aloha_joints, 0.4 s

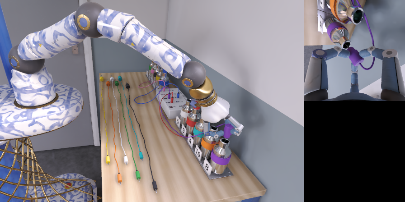R joints 35 56 3 61 25 29 -43, 717 -357 181, 61 -11 -79, 78 -12 62, 27, tips 0 -21 130, 19 11 131, -18 11 131. Torso joints 556. Base. Camera 317 -791 559, 25 85 -47, 97 -25 6
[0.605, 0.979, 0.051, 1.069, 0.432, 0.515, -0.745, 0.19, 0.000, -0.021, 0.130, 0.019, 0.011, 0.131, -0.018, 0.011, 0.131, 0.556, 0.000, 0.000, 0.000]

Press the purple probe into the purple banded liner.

[0.600, 0.980, 0.044, 1.058, 0.428, 0.529, -0.735, 0.20, 0.000, -0.023, 0.130, 0.020, 0.012, 0.131, -0.019, 0.012, 0.131, 0.556, 0.000, 0.000, 0.000]
